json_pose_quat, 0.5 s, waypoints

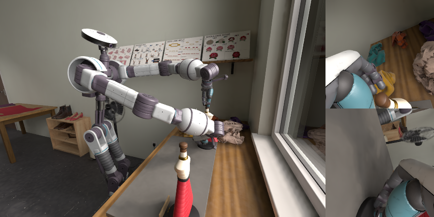R 763 -92 853, 22 64 -74, -94 34 1, 0, tips 20 49 152, 26 65 155, 9 55 85. L 796 -59 1139, 0 -1 -100, 10 -100 1, 41, tips 22 -27 153, 33 -88 154, 9 -88 154. Base. Camera 639 -1113 1378, -14 96 -25, 99 14 -4
{"right": {"position": [0.763, -0.092, 0.853], "rotation": [0.293, -0.532, 0.766, 0.212], "gripper": 0.000, "thumb": [0.020, 0.049, 0.152], "index": [0.026, 0.065, 0.155], "middle": [0.009, 0.055, 0.085]}, "left": {"position": [0.796, -0.059, 1.139], "rotation": [0.004, 0.999, 0.049, -0.001], "gripper": 0.041, "thumb": [0.022, -0.027, 0.153], "index": [0.033, -0.088, 0.154], "middle": [0.009, -0.088, 0.154]}, "base": [0.000, 0.000, 0.000]}

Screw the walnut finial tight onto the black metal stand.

{"right": {"position": [0.763, -0.092, 0.843], "rotation": [0.290, -0.534, 0.767, 0.207], "thumb": [0.021, 0.051, 0.152], "index": [0.027, 0.064, 0.155], "middle": [0.009, 0.055, 0.084]}, "left": {"position": [0.798, -0.059, 1.137], "rotation": [0.001, 0.999, 0.048, -0.001], "gripper": 0.034, "thumb": [0.022, -0.031, 0.153], "index": [0.033, -0.084, 0.154], "middle": [0.009, -0.084, 0.154]}}
